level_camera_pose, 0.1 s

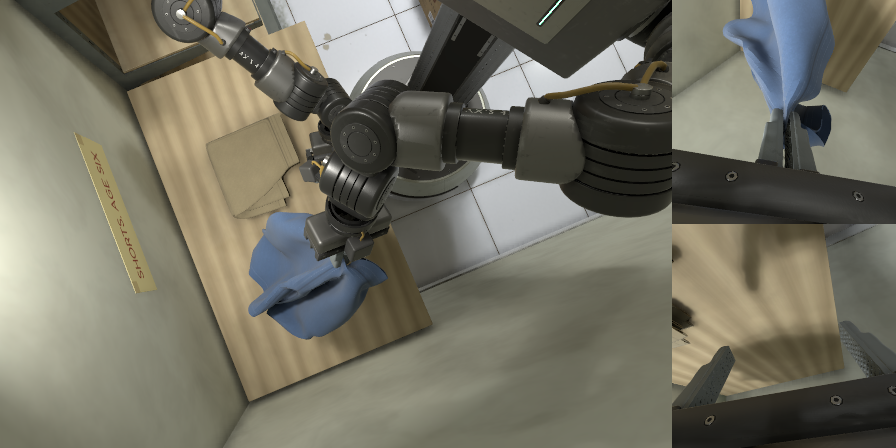R 15 1128 199, 11 86 -50, 98 0 21, 110. L 8 765 1, -10 89 -44, 89 28 36, 4. Base. Camera 1226, 0 100 7, 100 0 0
R504782300511586450598500521110 L502691250490589456589528536004 B500500500

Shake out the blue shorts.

R503783300511586450598499521110 L491701245492590456589526536000
